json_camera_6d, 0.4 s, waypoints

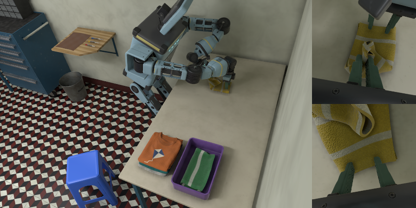R 522 -136 1892, 13 70 71, 47 -67 57, 40. L 412 -212 1918, 74 58 33, -36 76 -54, 9. Base. Camera 2118, -13 -70 -70
{"right": {"position": [0.522, -0.136, 1.892], "rotation": [-0.870, -0.260, 0.419, 0.475, -0.670, 0.571], "gripper": 0.040}, "left": {"position": [0.412, -0.212, 1.918], "rotation": [0.561, -0.279, -0.779, -0.365, 0.762, -0.536], "gripper": 0.009}, "base": [0.000, 0.000, 0.000]}

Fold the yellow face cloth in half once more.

{"right": {"position": [0.524, -0.129, 1.900], "rotation": [-0.870, -0.257, 0.422, 0.475, -0.670, 0.570], "gripper": 0.040}, "left": {"position": [0.412, -0.212, 1.918], "rotation": [0.561, -0.280, -0.779, -0.365, 0.762, -0.536], "gripper": 0.007}, "base": [0.000, 0.000, 0.000]}
